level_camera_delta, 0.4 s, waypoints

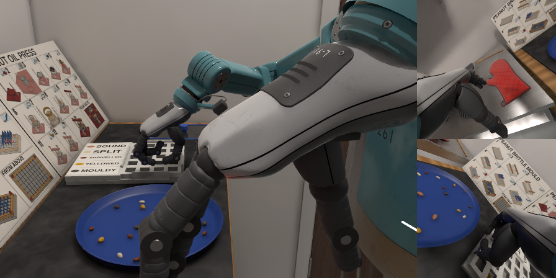R -104 333 724, -5 100 -1, -96 -5 -27, 4, tips 18 33 106, 18 61 108, 7 44 72. L 32 155 189, 0 100 0, 98 0 21, 96, tips 15 12 123, 21 -106 124, 4 -106 125. Base. Camera 391, 0 35 94, 100 0 0

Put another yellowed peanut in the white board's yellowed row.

R476515414499458500499t500501500i500500500m500500501 L500500500500500500500
